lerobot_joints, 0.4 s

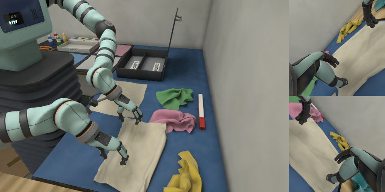R joints 24 44 -41 97 39 -67 66, 488 -244 61, 3 0 -100, 100 4 3, 45, tips 13 11 105, 18 69 105, 3 69 105. L joints 62 6 -81 68 45 -85 115, 482 -72 61, 3 1 -100, -100 -3 -3, 47, tips 13 -10 105, 18 -69 106, 3 -69 105. Torso joints 356. Base. Camera 662 -528 527, -21 79 -58, 97 25 0
{"right_j1.pos": 24.3, "right_j2.pos": 44.4, "right_j3.pos": -40.8, "right_j4.pos": 97.4, "right_j5.pos": 39.0, "right_j6.pos": -66.9, "right_j7.pos": 66.0, "right_grip.pos": 56, "right_thumb_x.pos": 12.5, "right_thumb_y.pos": 10.7, "right_thumb_z.pos": 104.5, "right_index_x.pos": 17.9, "right_index_y.pos": 68.7, "right_index_z.pos": 105.4, "right_middle_x.pos": 3.1, "right_middle_y.pos": 68.8, "right_middle_z.pos": 105.2, "left_j1.pos": 61.6, "left_j2.pos": 6.3, "left_j3.pos": -81.2, "left_j4.pos": 68.5, "left_j5.pos": 45.4, "left_j6.pos": -84.8, "left_j7.pos": 115.0, "left_grip.pos": 58, "left_thumb_x.pos": 12.7, "left_thumb_y.pos": -9.9, "left_thumb_z.pos": 104.7, "left_index_x.pos": 18.1, "left_index_y.pos": -68.9, "left_index_z.pos": 105.6, "left_middle_x.pos": 3.4, "left_middle_y.pos": -69.2, "left_middle_z.pos": 105.4, "t1.pos": 355.5, "forward.pos": 0.0, "left.pos": 0.0, "turn_left.pos": 0.0}

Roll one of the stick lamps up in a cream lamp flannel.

{"right_j1.pos": 23.9, "right_j2.pos": 43.6, "right_j3.pos": -41.2, "right_j4.pos": 95.7, "right_j5.pos": 37.4, "right_j6.pos": -65.1, "right_j7.pos": 65.5, "right_grip.pos": 56, "right_thumb_x.pos": 12.5, "right_thumb_y.pos": 11.7, "right_thumb_z.pos": 104.5, "right_index_x.pos": 18.0, "right_index_y.pos": 68.1, "right_index_z.pos": 105.4, "right_middle_x.pos": 3.1, "right_middle_y.pos": 68.2, "right_middle_z.pos": 105.2, "left_j1.pos": 60.7, "left_j2.pos": 5.7, "left_j3.pos": -81.9, "left_j4.pos": 66.7, "left_j5.pos": 43.7, "left_j6.pos": -82.5, "left_j7.pos": 114.8, "left_grip.pos": 55, "left_thumb_x.pos": 12.6, "left_thumb_y.pos": -11.5, "left_thumb_z.pos": 103.8, "left_index_x.pos": 18.0, "left_index_y.pos": -66.7, "left_index_z.pos": 105.6, "left_middle_x.pos": 3.4, "left_middle_y.pos": -67.6, "left_middle_z.pos": 105.4, "t1.pos": 355.5, "forward.pos": -0.1, "left.pos": 0.0, "turn_left.pos": 0.0}
